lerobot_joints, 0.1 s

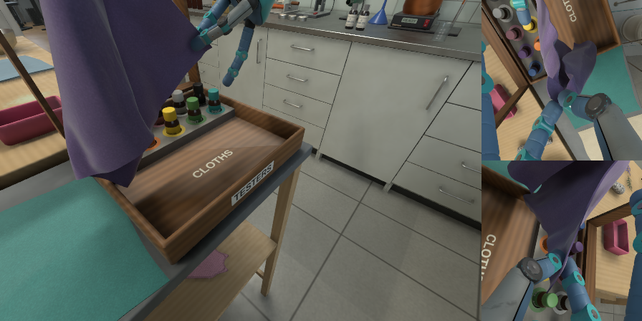R joints 47 56 -42 98 116 -60 34, 468 -148 1053, 0 83 -55, 100 -1 -1, 0, tips 0 -5 125, 75 0 122, 0 6 128, -75 0 122. L joints 105 25 -66 83 -77 94 -60, 423 -31 1205, 6 -10 -99, -78 -63 1, 0, tips 0 5 124, 85 0 118, 0 -8 124, -75 0 122. Torso joints 522. Base. Head -29 41. Camera 150 -40 1124, 66 -36 -66, -48 -88 0
{"right_j1.pos": 46.8, "right_j2.pos": 56.0, "right_j3.pos": -42.3, "right_j4.pos": 97.9, "right_j5.pos": 116.0, "right_j6.pos": -60.4, "right_j7.pos": 33.5, "right_grip.pos": 0, "right_thumb_x.pos": 0.0, "right_thumb_y.pos": -5.0, "right_thumb_z.pos": 125.3, "right_index_x.pos": 75.3, "right_index_y.pos": 0.0, "right_index_z.pos": 122.1, "right_middle_x.pos": 0.0, "right_middle_y.pos": 5.6, "right_middle_z.pos": 127.5, "right_ring_x.pos": -75.4, "right_ring_y.pos": 0.0, "right_ring_z.pos": 121.7, "left_j1.pos": 105.4, "left_j2.pos": 25.5, "left_j3.pos": -65.7, "left_j4.pos": 82.7, "left_j5.pos": -77.1, "left_j6.pos": 94.4, "left_j7.pos": -59.7, "left_grip.pos": 0, "left_thumb_x.pos": 0.0, "left_thumb_y.pos": 5.1, "left_thumb_z.pos": 123.6, "left_index_x.pos": 84.5, "left_index_y.pos": 0.0, "left_index_z.pos": 117.8, "left_middle_x.pos": 0.0, "left_middle_y.pos": -8.2, "left_middle_z.pos": 123.7, "left_ring_x.pos": -75.3, "left_ring_y.pos": 0.0, "left_ring_z.pos": 122.1, "t1.pos": 522.3, "forward.pos": 0.0, "left.pos": 0.0, "turn_left.pos": 0.0, "pan.pos": -28.7, "tilt.pos": 41.3}

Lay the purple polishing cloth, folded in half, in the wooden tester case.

{"right_j1.pos": 51.7, "right_j2.pos": 57.1, "right_j3.pos": -44.2, "right_j4.pos": 96.0, "right_j5.pos": 114.8, "right_j6.pos": -66.3, "right_j7.pos": 34.8, "right_grip.pos": 0, "right_thumb_x.pos": 0.0, "right_thumb_y.pos": 24.8, "right_thumb_z.pos": 101.5, "right_index_x.pos": 75.5, "right_index_y.pos": 0.0, "right_index_z.pos": 121.9, "right_middle_x.pos": 0.0, "right_middle_y.pos": -38.5, "right_middle_z.pos": 89.6, "right_ring_x.pos": -75.0, "right_ring_y.pos": 0.0, "right_ring_z.pos": 122.1, "left_j1.pos": 104.4, "left_j2.pos": 26.1, "left_j3.pos": -65.5, "left_j4.pos": 84.3, "left_j5.pos": -77.9, "left_j6.pos": 93.2, "left_j7.pos": -61.0, "left_grip.pos": 0, "left_thumb_x.pos": 0.0, "left_thumb_y.pos": -8.4, "left_thumb_z.pos": 115.3, "left_index_x.pos": 84.8, "left_index_y.pos": 0.0, "left_index_z.pos": 117.7, "left_middle_x.pos": 0.0, "left_middle_y.pos": 11.5, "left_middle_z.pos": 111.4, "left_ring_x.pos": -75.5, "left_ring_y.pos": 0.0, "left_ring_z.pos": 122.1, "t1.pos": 522.3, "forward.pos": 0.0, "left.pos": 0.0, "turn_left.pos": 0.0, "pan.pos": -28.6, "tilt.pos": 41.3}
